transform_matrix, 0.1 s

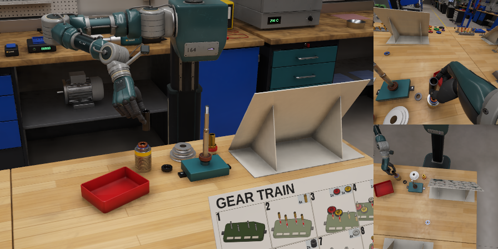R 493 -261 1039, 17 47 -87, 95 -32 1, 10, tips 15 29 124, 16 63 125, 6 45 63, -10 42 56, -22 42 51. Base. Camera 1737 -421 1583, -89 21 -41, 22 97 1
matrix: 0.275 0.947 0.168 0.493 0.823 -0.322 0.468 -0.261 0.497 0.009 -0.868 1.039; gripper: 0.010; thumb: 0.015 0.029 0.124; index: 0.016 0.063 0.125; middle: 0.006 0.045 0.063; ring: -0.010 0.042 0.056; little: -0.022 0.042 0.051
base: 0.000 0.000 0.000

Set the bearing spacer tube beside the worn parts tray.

matrix: 0.325 0.925 0.195 0.483 0.804 -0.379 0.457 -0.298 0.497 0.008 -0.868 1.000; gripper: 0.000; thumb: 0.017 0.044 0.120; index: 0.018 0.050 0.121; ring: -0.010 0.042 0.057; little: -0.021 0.042 0.050
